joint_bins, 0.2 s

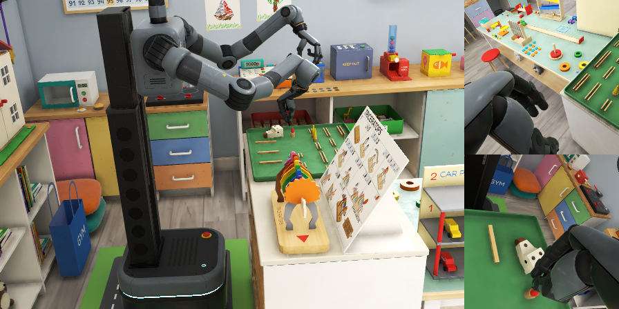R joints 56 27 -52 83 92 -89 -78, 524 8 94, 7 -3 -100, -71 71 -7, 0, tips 16 40 123, 24 52 124, 6 50 124, -13 41 61. L joints 39 37 0 91 60 -97 7, 633 275 255, -22 -24 -95, -92 36 12, 42, tips 17 -17 124, 26 -76 125, 6 -76 124, -13 -40 66. Torso joints 636. Base. Camera 344 -1961 814, -2 92 -40, 100 0 -6

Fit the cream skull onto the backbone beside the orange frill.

130 128 124 123 130 115 99 0 128 128 128 128 128 128 128 128 128 128 128 128 128 128 128 128 128 128 128 112 128 128 128 128 128 128 128 128 128 128 128 128 128 128 128 128
